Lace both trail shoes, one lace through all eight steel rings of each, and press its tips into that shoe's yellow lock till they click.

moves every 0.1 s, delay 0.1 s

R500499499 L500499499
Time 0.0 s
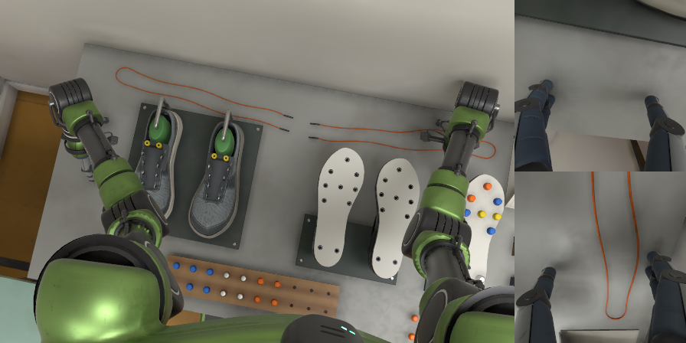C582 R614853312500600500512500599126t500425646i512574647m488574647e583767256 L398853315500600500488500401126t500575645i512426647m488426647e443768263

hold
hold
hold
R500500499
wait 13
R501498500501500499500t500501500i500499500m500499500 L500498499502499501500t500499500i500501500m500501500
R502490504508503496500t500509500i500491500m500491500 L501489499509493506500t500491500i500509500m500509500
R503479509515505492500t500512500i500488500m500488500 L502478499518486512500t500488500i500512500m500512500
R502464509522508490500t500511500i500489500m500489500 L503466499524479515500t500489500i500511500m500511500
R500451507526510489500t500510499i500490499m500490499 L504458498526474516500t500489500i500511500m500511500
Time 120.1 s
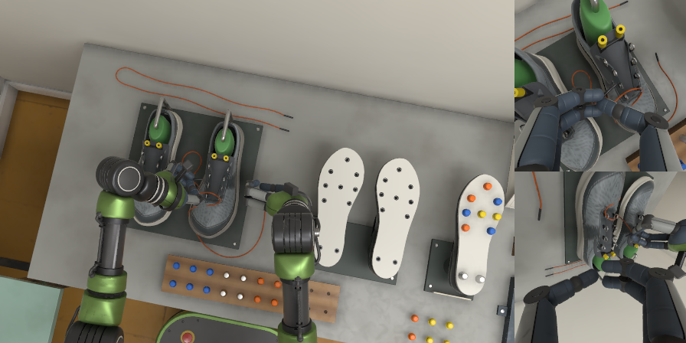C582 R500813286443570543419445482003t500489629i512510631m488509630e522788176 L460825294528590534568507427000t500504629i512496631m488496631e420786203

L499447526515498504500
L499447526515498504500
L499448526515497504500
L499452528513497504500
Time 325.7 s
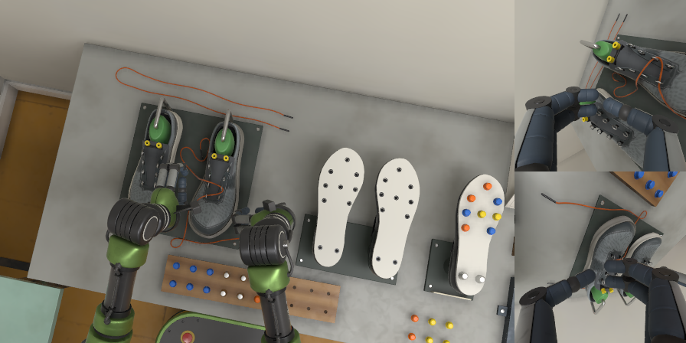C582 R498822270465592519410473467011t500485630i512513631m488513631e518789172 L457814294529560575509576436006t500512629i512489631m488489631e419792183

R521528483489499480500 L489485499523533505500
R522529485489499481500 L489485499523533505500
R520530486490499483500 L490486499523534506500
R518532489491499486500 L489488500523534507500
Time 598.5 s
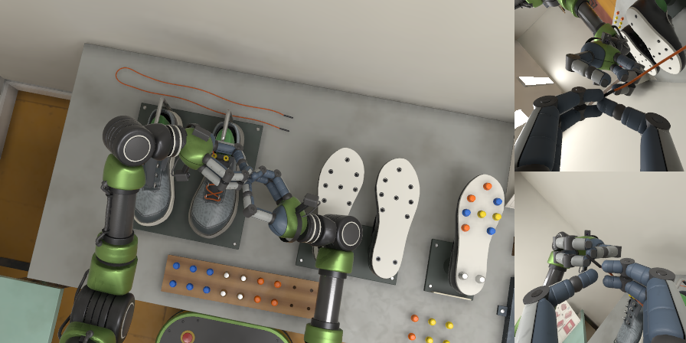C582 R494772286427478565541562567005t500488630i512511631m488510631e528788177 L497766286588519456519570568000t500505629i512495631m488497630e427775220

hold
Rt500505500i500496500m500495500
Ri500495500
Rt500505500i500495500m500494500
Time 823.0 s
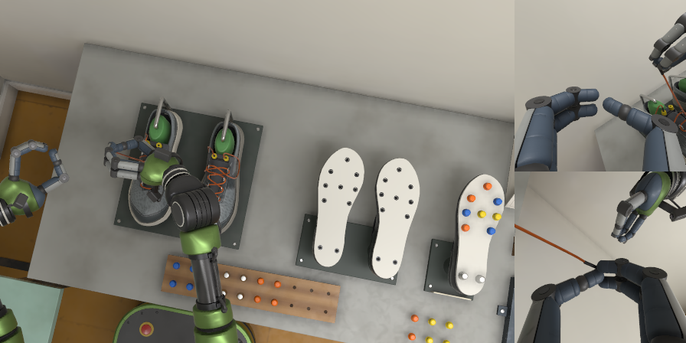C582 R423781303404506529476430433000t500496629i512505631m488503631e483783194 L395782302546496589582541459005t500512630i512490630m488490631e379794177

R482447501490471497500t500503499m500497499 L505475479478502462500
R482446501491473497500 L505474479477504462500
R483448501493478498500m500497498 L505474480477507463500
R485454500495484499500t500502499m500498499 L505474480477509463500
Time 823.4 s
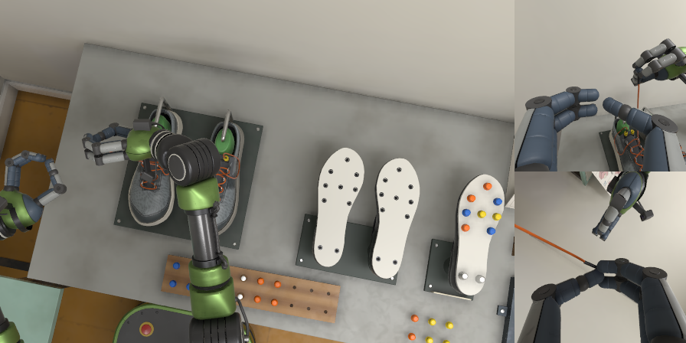C582 R417763303401510495496422437000t500496629i512505631m488503631e481768215 L397773295546498589588490454005t500512630i512490630m488490631e380794173

R487462499497490499500t500501499 L504475480477512464500
R491470499498495499500 L505475481477515465500
R496484499 L508475485478517466500
R500496499 L514476491479518468500
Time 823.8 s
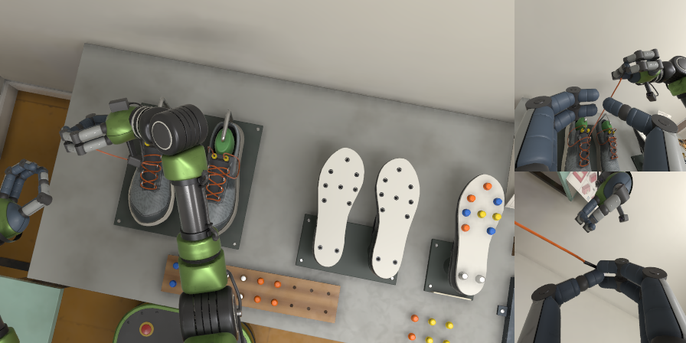C582 R412751303402511482502420440000t500496629i512504631m488503631e479760222 L399765289558500581566442452005t500512630i512490630m488490631e380794172

R502503499 L523481505484514476500
L531487518490510485500
L532492524496505493500
L528496523
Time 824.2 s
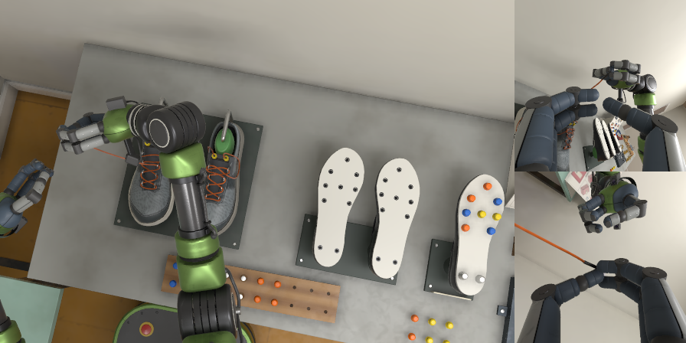C582 R412751303402511482502420440000t500496629i512504631m488503631e479761222 L407759291570496571540419456005t500512630i512490630m488490631e379793178

L517498514
hold
hold
hold
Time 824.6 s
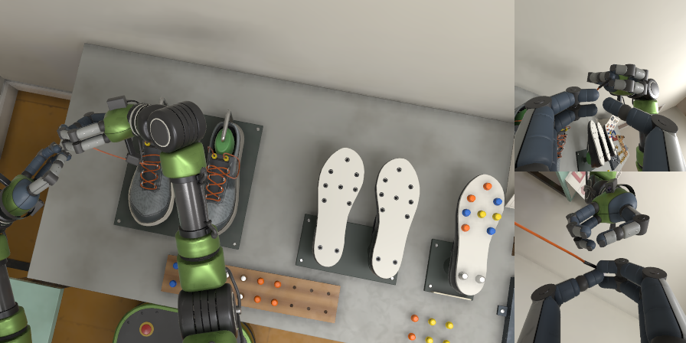C582 R412751303402511482502420440000t500496629i512504631m488503631e479761222 L412758297571495571538419456005t500512630i512490630m488490631e379793181

hold
L501499499
hold
hold
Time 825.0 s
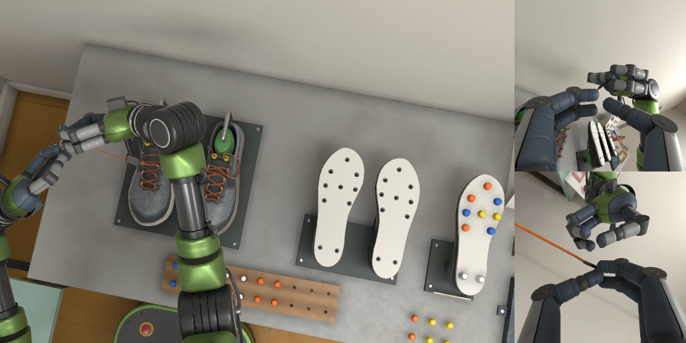C582 R412751303402511482502420440000t500496629i512504631m488503631e479761222 L412758297571495571538419456005t500512630i512490630m488490631e379793181

R501499498
L501499498
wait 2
L501499499
L502499501502503499500
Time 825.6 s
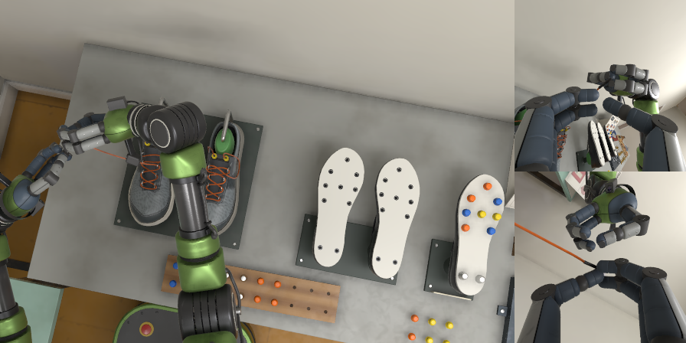C582 R412751303402511482502420440000t500496629i512504631m488503631e479761222 L412758297571495571538419456005t500512630i512490630m488490631e379793181

L504499505506509497500
L505500508509514496500
L506500511511517495500
L508499511510515496500
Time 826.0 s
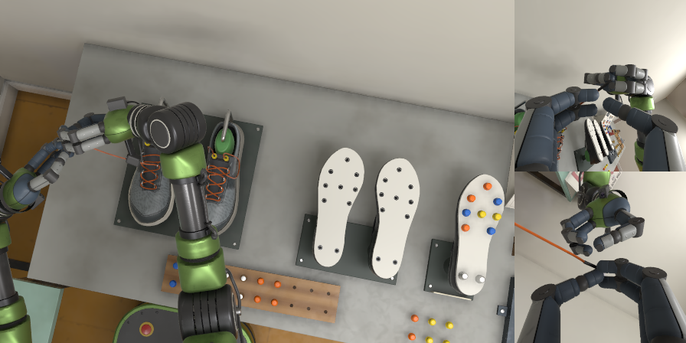C582 R412751303402511482502420440000t500496629i512504631m488503631e479761222 L414758299579486560528422445005t500512630i512490630m488490631e378792190

L511497510507511497500
L511496506
hold
L504497499
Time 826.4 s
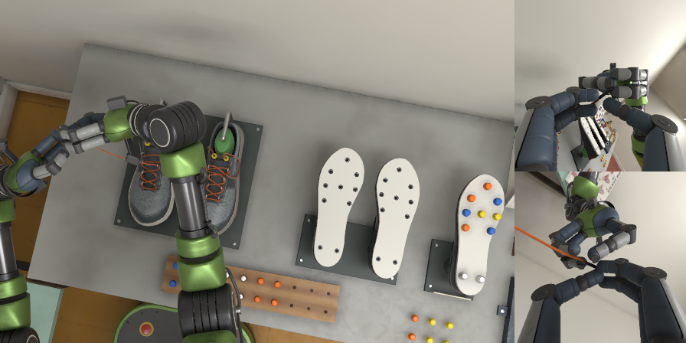C582 R412751303402511482502420440000t500496629i512504631m488503631e479761222 L417757302584481551521425437005t500512630i512490630m488490631e377790199

L502499499500500500500
Lt500495500i500505500m500505500
hold
Lt500495500i500505500m500505500
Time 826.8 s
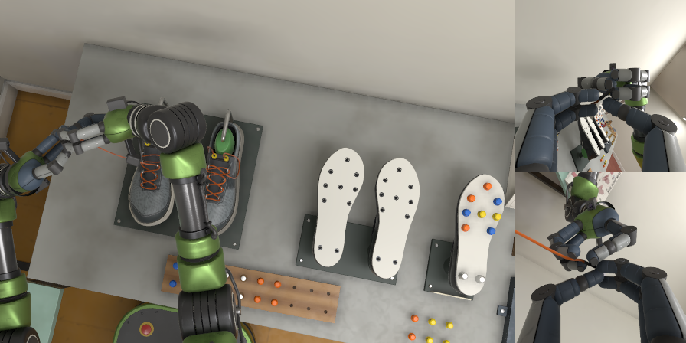C582 R412751303402511482502420440000t500496629i512504631m488503631e479761222 L417757302584480551520425437000t500509630i512493631m488492631e377790199

L500499498t500495500i500505500m500506500
Lt500500499i500500499m500505500
R501499498 Lt500498499i500501499m500501499
L501499499t500496497i500504498m500502498
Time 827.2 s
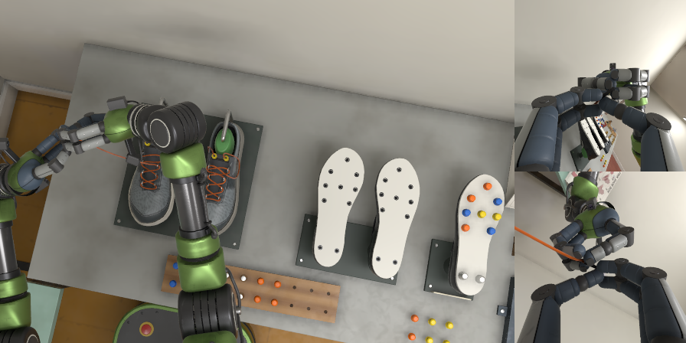C582 R412751303402511482502420440000t500496629i512504631m488503631e479761222 L417757302584481551520425438000t500508630i512493631m488497631e377790199

Lt500493497i500505498m500502498
Lt500494497m500503498
hold
Lt500497498m500502499
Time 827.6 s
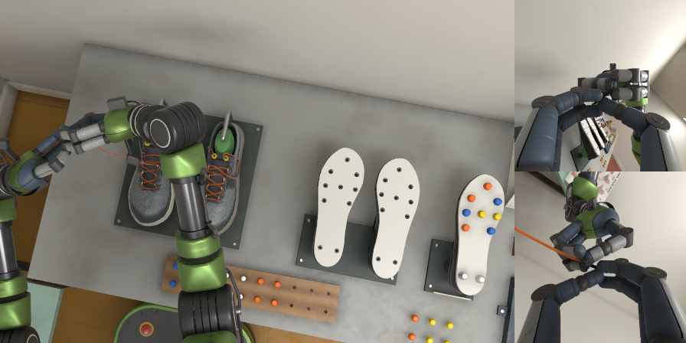C582 R413751303402511482502420440000t500496629i512504631m488503631e479761222 L417757302584481551520425438000t500505629i512494631m488497630e377790199

L501499498
hold
hold
L501499498
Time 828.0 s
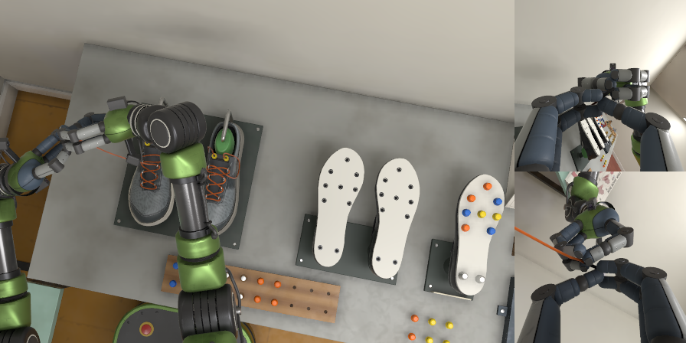C582 R413751303402511482502420440000t500496629i512504631m488503631e479761222 L417757302584481551520425438000t500505629i512494631m488497630e377790199

hold
hold
L501499498
hold
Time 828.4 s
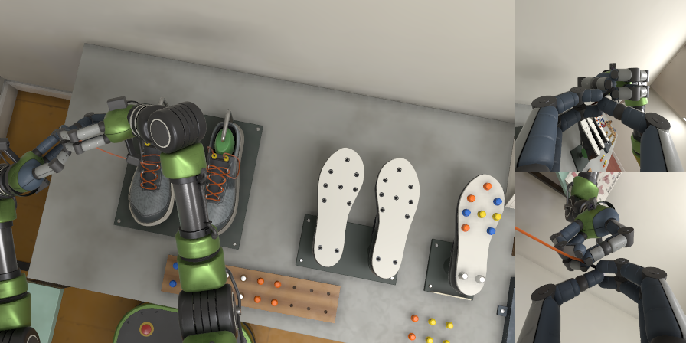C582 R413751303402511482502420440000t500496629i512504631m488503631e479761222 L417757302584481551520425438000t500505629i512494631m488497630e377790199

Ri500498499m500499499
Rt500498500i500501499m500502499
Rt500495500i500504499m500505499
Rt500494501i500505499m500505500
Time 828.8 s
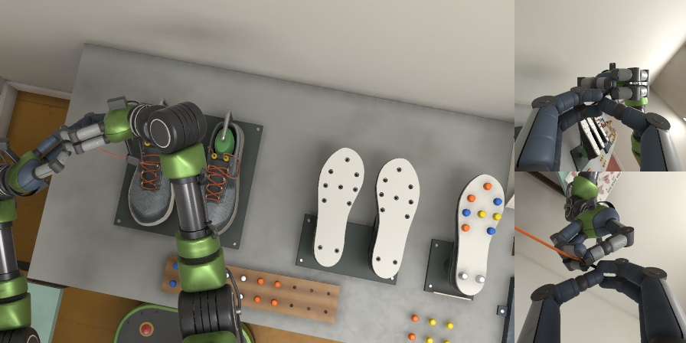C582 R413751303402511482502420440000t500494629i512506631m488505630e479761222 L417757302584481551520425438000t500505629i512495631m488497630e377790199

Rt500494501i500504499
Rt500495501
hold
Rm500501500
R505499499 L498501499501500502500i500502499
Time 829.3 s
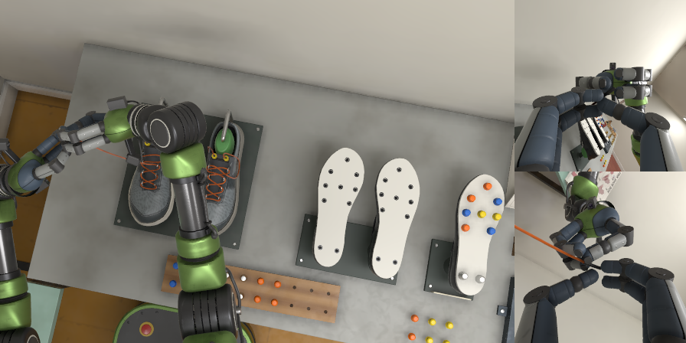C582 R413751303402511482502420440004t500489629i512510630m488509631e479761222 L417757302584481551520425438000t500505629i512495631m488497630e377790199

R512498500 L493504498501500504500t500499500m500501500
R522499502501501500500 L492508505501500511500
R529501503502503499500t500501500 L498513517502500519500
R534506503504508497500 L505518528503500527500t500498499
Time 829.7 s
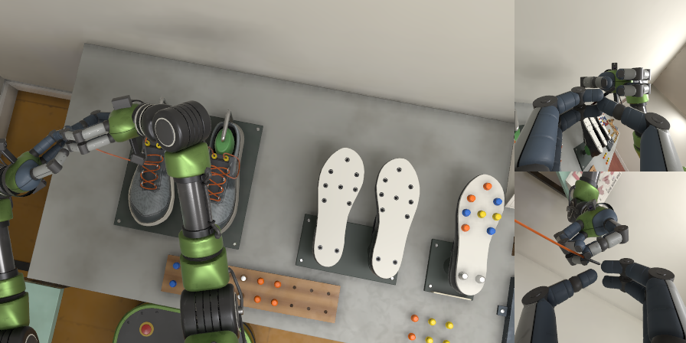C582 R417751304402511483501420440005t500488630i512510630m488509631e482761222 L415759303585486551526427437000t500505629i512495631m488497631e376789201

R537513503506513494500t500502500 L510523532502501532500
R538520502508517492500 L509529529501501534500
R538525500509519491500 L508533523499502535500
R536530498508520490500 L506537517498503534500
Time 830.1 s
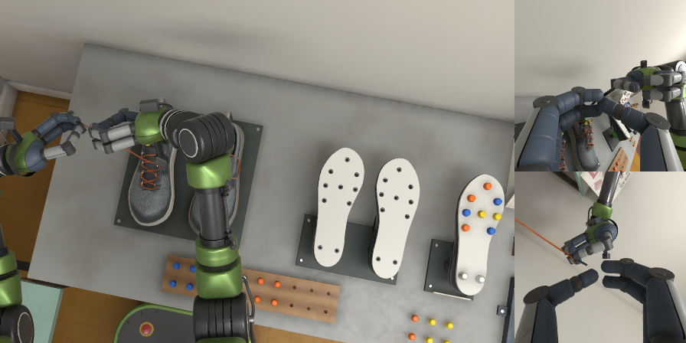C582 R429756306402519499486425435003t500489630i512510630m488509631e486769214 L418769313585517550549442435000t500505629i512495631m488497631e374784213

R535536496507519489500 L504540513496503534500
R533541494505518488500 L503543510495503534500
R530546492503517488500 L504545508494504534500i500503498m500502499
R527548491502516488500 L504546508494504534500
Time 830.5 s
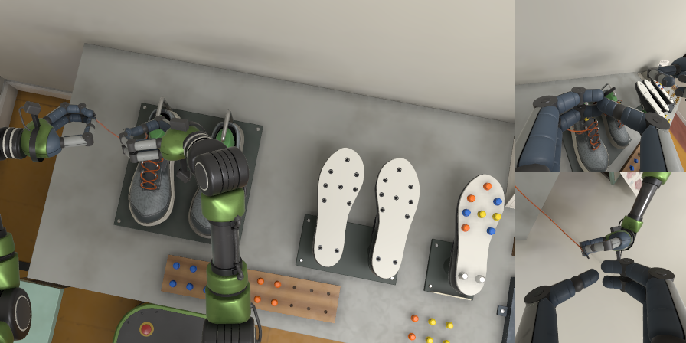C582 R441769306408531523462434435003t500490630i512510630m488509631e488779202 L419784318573551545566462435000t500505629i512495631m488497631e375780221

R525549490502515488500 L504546507494504534500
R525548489502515488500 L503545505495504534500
R524548489502514488500 L503544502495504534500t500497499
R523547490501514488500 L502543497495504534500
